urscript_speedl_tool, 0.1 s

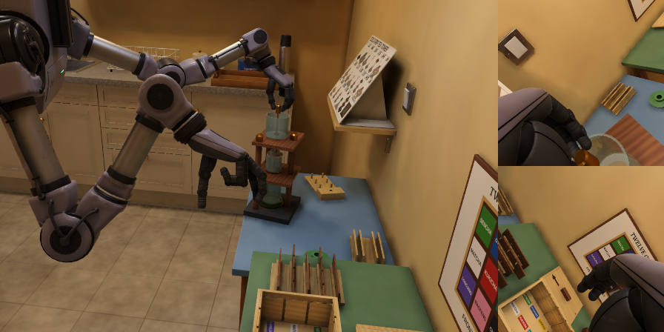R -17 377 702, 13 95 -28, 98 -8 17, 90, tips 15 -5 124, 25 99 125, 5 99 125, -11 40 66, -27 38 59. L 121 395 1409, 0 100 0, -90 0 43, 19, tips 15 -30 125, 22 -64 125, 5 -64 125, -11 -40 63, -27 -37 57. Base. Camera 792, 2 40 91, 100 -5 0

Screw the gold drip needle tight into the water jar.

speedl(in_tool([0.000, 0.000, 0.000, 0.00, 0.00, 0.00]), a=5) # right
rq_move(17) # right
set_thumb([0.000, 0.000, 0.000]) # right
set_index([0.000, 0.000, 0.000]) # right
set_middle([0.000, 0.000, 0.000]) # right
set_ring([0.000, 0.000, 0.000]) # right
set_little([0.000, 0.000, 0.000]) # right
speedl(in_tool([-0.002, 0.001, -0.008, 0.00, -0.01, -1.88]), a=5) # left
rq_move(204) # left
set_thumb([0.000, 0.000, 0.000]) # left
set_index([0.000, 0.000, 0.000]) # left
set_middle([0.000, 0.000, 0.000]) # left
set_ring([0.000, 0.000, 0.000]) # left
set_little([0.000, 0.000, 0.000]) # left
set_base([0.000, 0.000, 0.00])
